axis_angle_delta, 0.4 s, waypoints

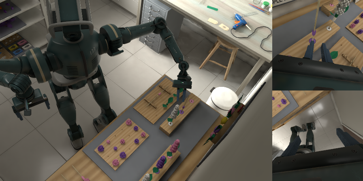R 313 -314 385, 0 0 -100, 0 -100 0, 110. L 465 472 119, 65 -44 -62, -57 -82 -2, 22. Base. Camera 980 -279 1369, -46 35 -82, 51 85 8

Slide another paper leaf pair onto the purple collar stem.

right position: 0.0 0.0 0.0
left position: -3.5 -2.7 -2.3; rotation: 0.38 0.32 -0.87 27.9
base: 0.0 0.0 0.0
